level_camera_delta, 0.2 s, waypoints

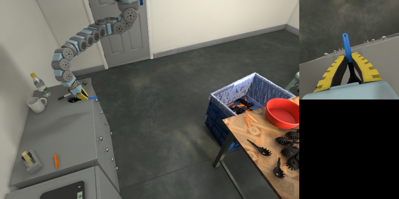R -503 815 816, 26 96 8, 26 0 -97, 11. Base. Camera 1741, -5 72 69, 100 7 0

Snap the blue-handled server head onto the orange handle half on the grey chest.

R499507500500500500495 B500500500
